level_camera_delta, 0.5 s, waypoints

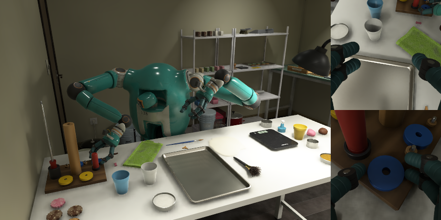R -346 617 1071, -53 59 -61, -81 -16 56, 48, tips 0 -34 146, 12 31 147, -12 32 147. L 91 386 1065, -71 61 -35, -44 1 90, 65, tips 0 42 145, 12 -40 146, -12 -40 146. Base. Camera 652, -1 33 94, 100 3 0

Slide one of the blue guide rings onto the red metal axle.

R496505501502501502470t500518495i500486497m500486497 L499500500500500500501t500500500i500500500m500500500 B500500500
